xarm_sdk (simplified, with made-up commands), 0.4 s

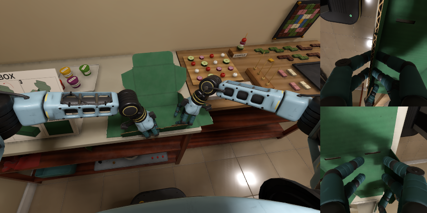R 439 -148 35, -8 42 -90, -99 6 11, 32, tips 18 -24 131, 19 24 131, -19 24 131, -19 -25 131. L 393 -13 45, -1 -32 -95, 99 13 -5, 0, tips 18 9 127, 19 -4 129, -19 -11 128, -19 2 128. Base. Head -7 55. Camera 122 -10 604, 58 -7 -81, -13 -99 0
right.set_servo_cartesian([439.3, -147.6, 34.7, 173.0, 24.6, -96.2])
right.set_gripper_position(240)
right.move_thumb(18.3, -24.2, 131.3)
right.move_index(18.6, 23.5, 131.1)
right.move_middle(-18.6, 23.6, 131.0)
right.move_ring(-18.6, -24.7, 131.3)
left.set_servo_cartesian([393.2, -13.3, 44.5, -176.8, 18.2, 98.2])
left.set_gripper_position(0)
left.move_thumb(17.9, 8.6, 127.5)
left.move_index(18.6, -3.8, 129.0)
left.move_middle(-18.6, -10.6, 128.2)
left.move_ring(-18.6, 2.2, 128.5)
base.move(0.0, 0.0, 0.0)
head.move(-7.4, 54.5)

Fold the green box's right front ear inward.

right.set_servo_cartesian([455.8, -181.0, 38.8, 174.7, 24.7, -104.8])
right.set_gripper_position(248)
right.move_thumb(18.3, -24.4, 131.4)
right.move_index(18.6, 24.0, 131.5)
right.move_middle(-18.6, 25.5, 131.0)
right.move_ring(-18.6, -24.7, 131.5)
left.set_servo_cartesian([394.9, -13.5, 34.8, -176.6, 17.8, 98.5])
left.set_gripper_position(1)
left.move_thumb(18.3, -9.0, 117.9)
left.move_index(18.6, 26.4, 106.0)
left.move_middle(-18.6, 19.4, 109.1)
left.move_ring(-18.6, -27.8, 105.3)
base.move(0.1, -0.1, 0.0)
